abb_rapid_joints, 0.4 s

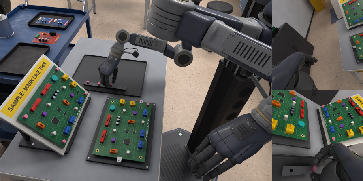R joints -56 7 79 100 24 -80 -56, 436 -218 38, 0 0 -100, 84 54 0, 20, tips 15 29 125, 24 65 125, 6 64 126, -10 40 66, -21 39 59. L joints -11 104 84 127 -72 -102 -114, 328 382 307, 0 0 -100, -100 0 0, 96, tips 15 12 123, 21 -106 124, 4 -106 125, -13 -107 122, -28 -104 102. Torso joints 708. Base. Camera 596 540 751, -26 -66 -70, -94 33 4
T_ROB_R: MoveAbsJ [-56.1,6.9,78.8,99.7,23.7,-80.0,-56.0], vmax, fine, tool0;
T_ROB_R: g_MoveTo 20.2;
T_ROB_R: Set_thumb [15.0,29.5,124.6];
T_ROB_R: Set_index [24.1,65.1,125.2];
T_ROB_R: Set_middle [6.4,64.2,125.6];
T_ROB_R: Set_ring [-10.2,40.3,66.3];
T_ROB_R: Set_little [-21.3,38.9,59.4];
T_ROB_L: MoveAbsJ [-10.5,104.4,84.0,126.7,-71.6,-102.2,-113.9], vmax, fine, tool0;
T_ROB_L: g_MoveTo 96.0;
T_ROB_L: Set_thumb [15.1,12.0,123.1];
T_ROB_L: Set_index [21.1,-105.7,124.2];
T_ROB_L: Set_middle [4.0,-106.2,125.3];
T_ROB_L: Set_ring [-12.5,-106.9,121.5];
T_ROB_L: Set_little [-28.1,-104.4,102.2];
Set_torso [707.9];
Set_base [0.0,0.0,0.0];

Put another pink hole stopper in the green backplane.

T_ROB_R: MoveAbsJ [-56.7,6.1,78.9,98.9,24.4,-78.7,-55.9], vmax, fine, tool0;
T_ROB_R: g_MoveTo 5.3;
T_ROB_R: Set_thumb [15.1,37.0,124.6];
T_ROB_R: Set_index [24.2,57.1,125.3];
T_ROB_R: Set_middle [6.5,54.8,125.7];
T_ROB_R: Set_ring [-10.3,40.3,65.6];
T_ROB_R: Set_little [-20.9,38.9,59.4];
